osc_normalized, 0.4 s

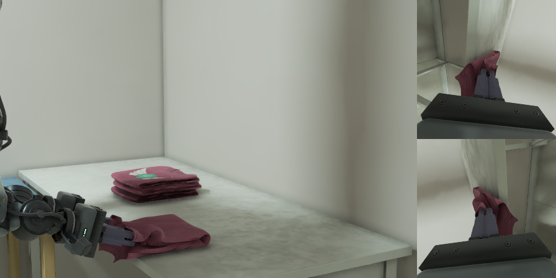R 330 -51 36, 95 4 -32, -32 0 -95, 4. L 330 71 35, 95 -3 -32, 32 0 95, 5. Base. Camera -147 -1274 437, 47 87 -15, 88 -48 0

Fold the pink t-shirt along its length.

[0.000, 0.000, 0.000, 0.000, 0.000, 0.000, 0.49, 0.002, 0.004, 0.001, 0.000, 0.000, 0.000, 0.49, 0.000, 0.000, 0.000]
